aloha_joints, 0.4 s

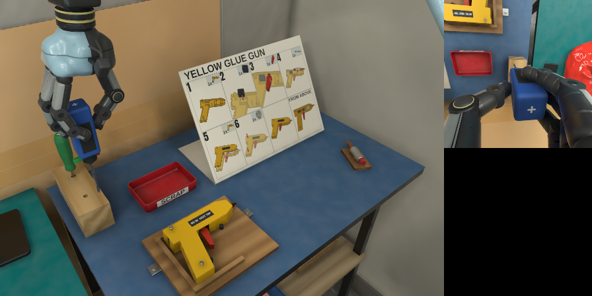R joints 17 40 26 80 -9 62 -77, 833 34 1035, 2 15 -99, 9 98 15, 36, tips 0 -21 174, 30 14 175, 0 38 180, -30 16 176. Torso joints 472. Camera 233 230 1407, 59 -53 -60, -67 -74 -1
[0.292, 0.698, 0.455, 1.389, -0.159, 1.086, -1.342, 0.23, 0.000, -0.021, 0.174, 0.030, 0.014, 0.175, 0.000, 0.038, 0.180, -0.030, 0.016, 0.176, 0.472]

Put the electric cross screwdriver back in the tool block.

[0.232, 0.817, 0.439, 1.215, -0.182, 1.123, -1.332, 0.14, 0.000, -0.004, 0.167, 0.030, 0.013, 0.175, 0.000, 0.013, 0.174, -0.030, 0.013, 0.174, 0.473]
